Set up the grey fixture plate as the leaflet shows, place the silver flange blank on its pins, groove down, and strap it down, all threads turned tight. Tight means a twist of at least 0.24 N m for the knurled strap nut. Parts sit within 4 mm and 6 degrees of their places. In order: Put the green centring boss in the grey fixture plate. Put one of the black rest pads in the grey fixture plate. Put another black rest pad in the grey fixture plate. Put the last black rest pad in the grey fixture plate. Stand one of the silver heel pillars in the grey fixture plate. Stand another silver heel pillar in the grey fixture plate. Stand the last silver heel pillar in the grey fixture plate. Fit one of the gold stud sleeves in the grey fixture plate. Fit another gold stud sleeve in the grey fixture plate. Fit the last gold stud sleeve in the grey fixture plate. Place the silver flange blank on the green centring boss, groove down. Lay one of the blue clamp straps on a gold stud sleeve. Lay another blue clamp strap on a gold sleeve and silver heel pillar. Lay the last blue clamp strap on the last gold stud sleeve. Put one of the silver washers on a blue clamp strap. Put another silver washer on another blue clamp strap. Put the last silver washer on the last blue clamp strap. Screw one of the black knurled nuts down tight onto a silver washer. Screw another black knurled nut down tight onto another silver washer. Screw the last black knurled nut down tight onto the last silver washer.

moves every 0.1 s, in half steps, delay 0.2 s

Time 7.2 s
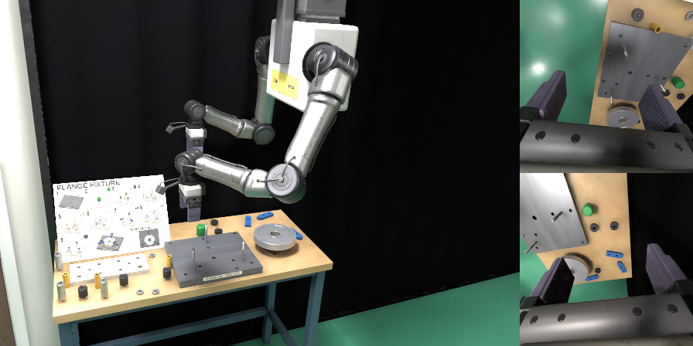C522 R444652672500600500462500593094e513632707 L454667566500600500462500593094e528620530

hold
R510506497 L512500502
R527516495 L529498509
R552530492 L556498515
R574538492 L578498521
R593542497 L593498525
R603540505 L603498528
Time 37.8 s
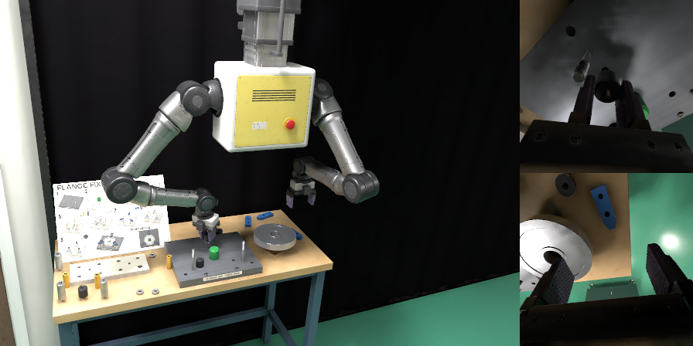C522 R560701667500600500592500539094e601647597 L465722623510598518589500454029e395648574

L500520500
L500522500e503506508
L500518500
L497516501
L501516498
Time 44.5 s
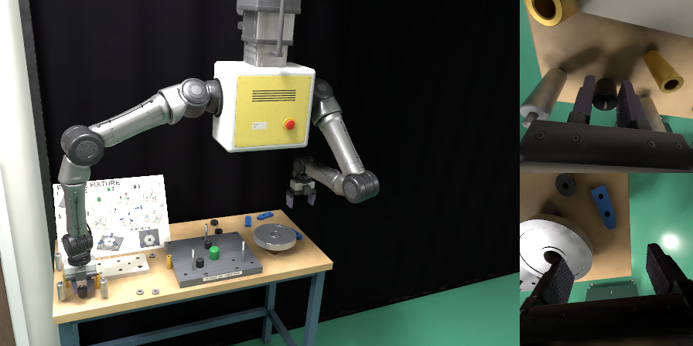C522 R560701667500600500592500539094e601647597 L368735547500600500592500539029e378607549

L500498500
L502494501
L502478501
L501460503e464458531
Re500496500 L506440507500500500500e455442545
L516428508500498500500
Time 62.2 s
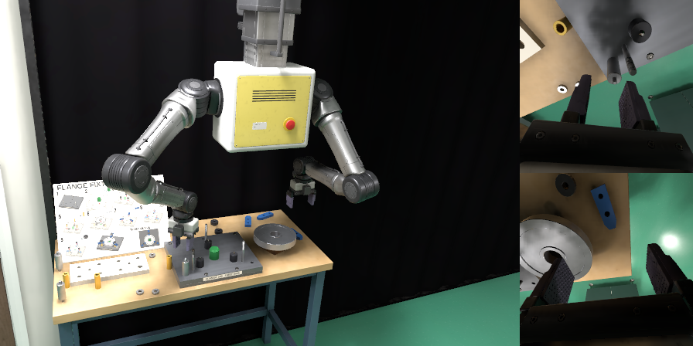C522 R560701667500600500592500539094e601647597 L445708583500600500596500472038e415616522

L425490591501492498500
L418492586500492500500
L412492580500490500500
L408494568500488500500
L406494550500486500500
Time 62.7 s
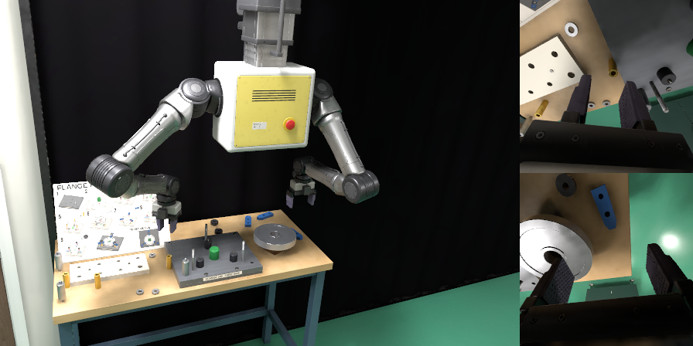C522 R559701667500600500592500539094e601647597 L425705607500600501598500478038e400625537

L407494525500484500500
L412496490500484500500e471458497
L419498459499482502500e486448475
L429500428499482502500e504442456
L437500407500482500500e514434446
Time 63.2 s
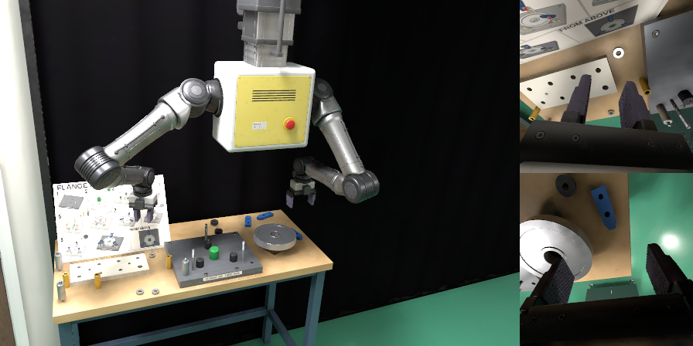C522 R560701667500600500592500539094e601647597 L401704616501600500600499492038e389621544

L448500395500484500500e529438440
L455502393500484500500e558462432
L459504394499486502500e606506423
L463504396499486502500e631534430
L465504395500486500500e622534448
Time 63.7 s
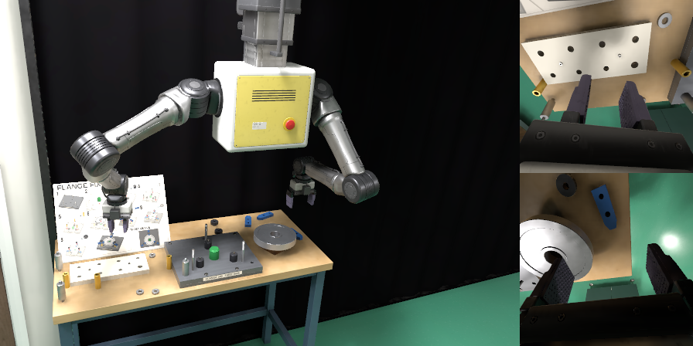C522 R559701667500600500592500539094e601647597 L384704592501600500600499508038e395606529

L460506393500486500500e598528469
L454508390499484502500e567518481
L450510395499484502500e538510491
L439514402498482499500e508508501
L429518411498480499500e501532515
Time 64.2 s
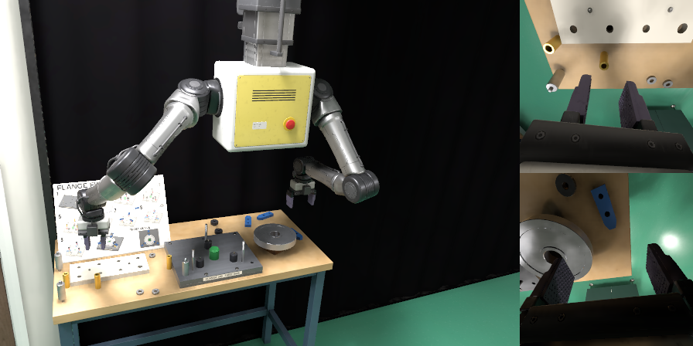C522 R560701667500600500592500539094e601647597 L373705563500600501598500521038e423613517

L426530431499482502500e505568532
L434542454499484502500e496582545
L457546479500490500500e484560541
L479542494
L494526500
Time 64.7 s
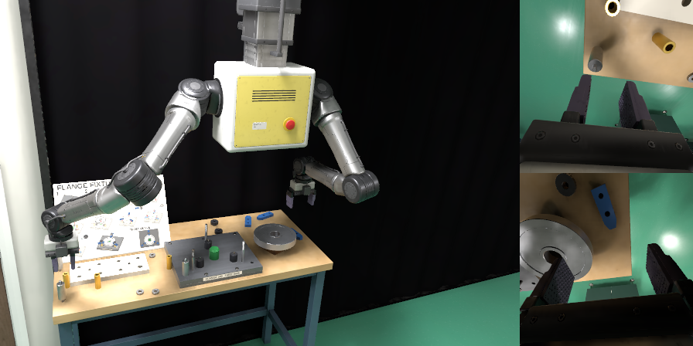C522 R560701667500600500592500539094e601647597 L356711542500600501593500537038e424624523

L499510502497500501500
hold
hold
L500518500
L500534500
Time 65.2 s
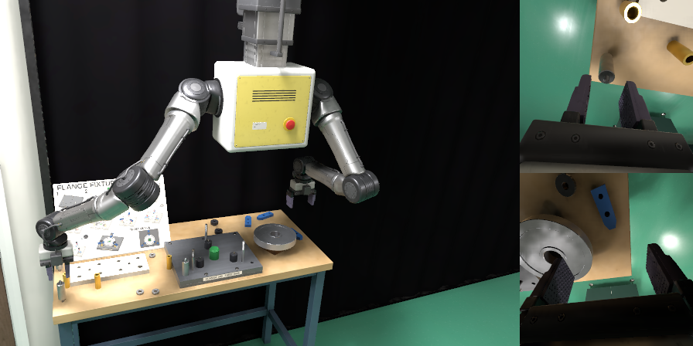C522 R560701667500600500592500539094e601647597 L353717541500600500592500538038e422629526

L502544501
L500542500
L500536500
L500524500
L500512500
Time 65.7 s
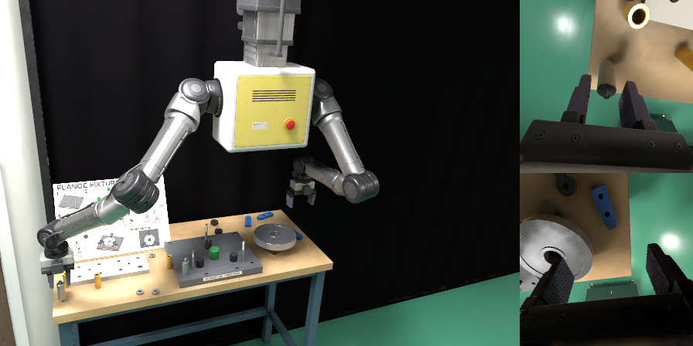C522 R560701667500600500592500539094e601647597 L353726541500600500592500538038e420634531

hold
hold
hold
L500500500500500500462
hold
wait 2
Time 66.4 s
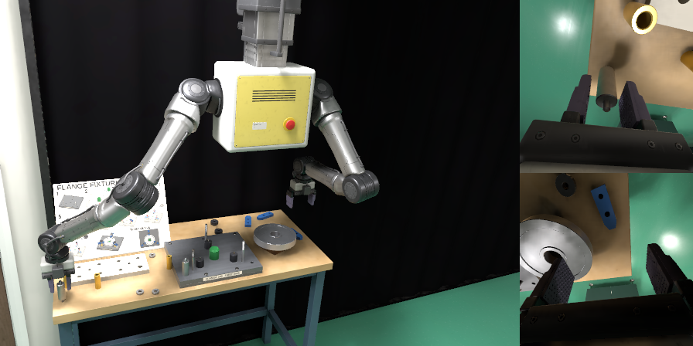C522 R560701667500600500592500539094e601647597 L353729541500600500592500538038e420636532

hold
hold
L500498500
L500496500
L500486500
L501468503
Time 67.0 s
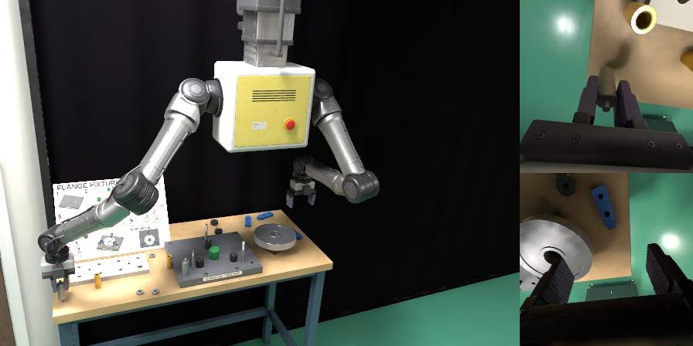C522 R560701667500600500592500539094e601647597 L353729541500600500592500538023e420636532

L516454515500498500500
L540444537
L561446558501498498500
L574456571501496498500e558492477
L580466576e576522497
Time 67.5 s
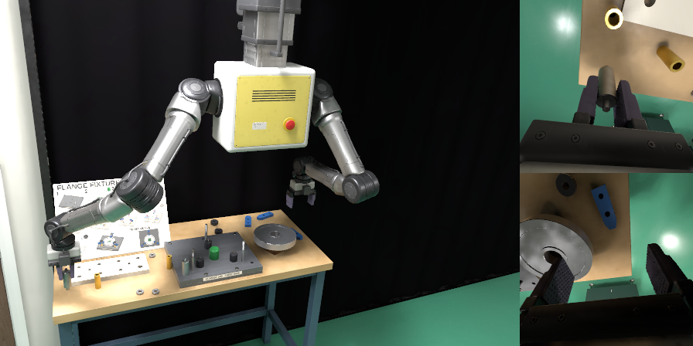C522 R560701667500600500592500539094e601647597 L359718546500600499592501539023e424631526

L583474579502496501500e577530506
L583482581502496501500e562524506
L583484581501496498500e550520508
L585486581501496498500
L585490581500496500500
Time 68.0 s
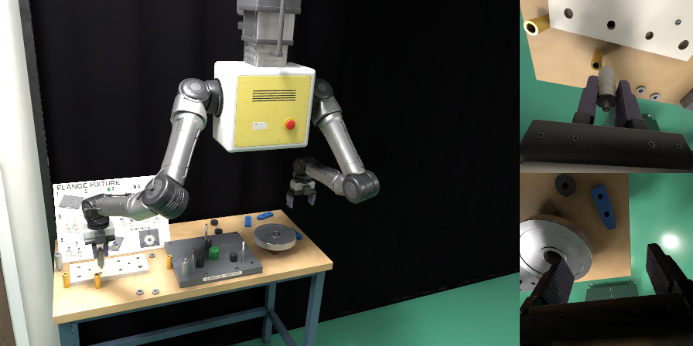C522 R560701667500600500592500539094e601647597 L381710567499600500590501543023e442633524

L585492581500496500500
L585492581501496498500
L585494581501496498500
L585496581500496500500e553536541
L585496581500496500500
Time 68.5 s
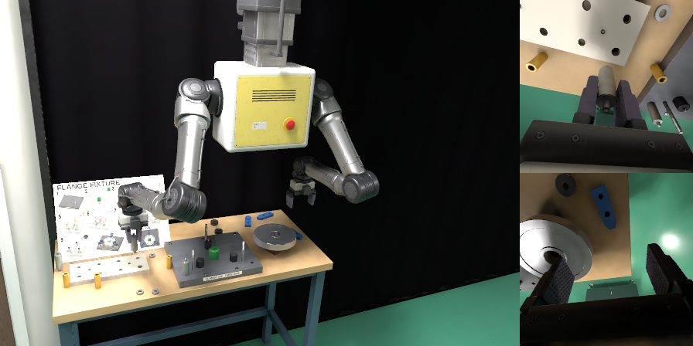C522 R560701667500600500592500539094e601647597 L404708589500600500589500546023e455640529

L586496582501496498500
L585498581501496498500
L585498581500496500500e543530549
L585500581502496501500e539528549
L585502580503496499500e544524553
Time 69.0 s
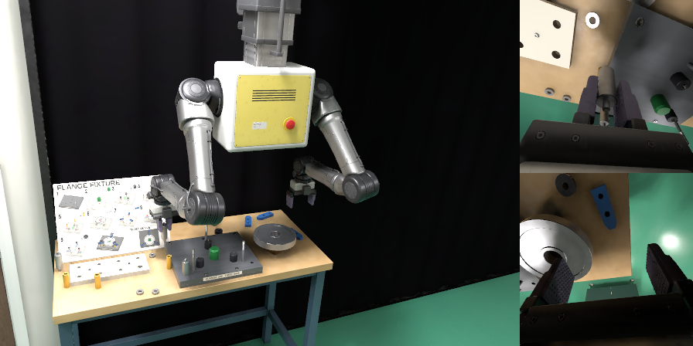C522 R560701667500600500592500539094e601647597 L426707611500600500587500550023e468649541

L585504580501496498500
L585508581500496500500
L578516577500496500500
L569524565e515516544
L549528546501498498500e479518522
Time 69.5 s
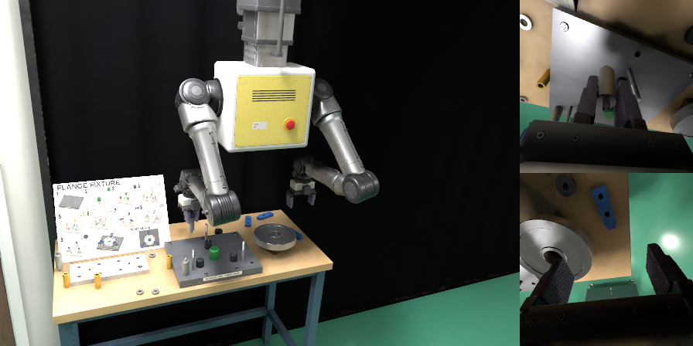C522 R560701667500600500592500539094e601647597 L449709633500600500585500553023e481656556

L523532524e469514508
L508526507e482508502
hold
hold
hold
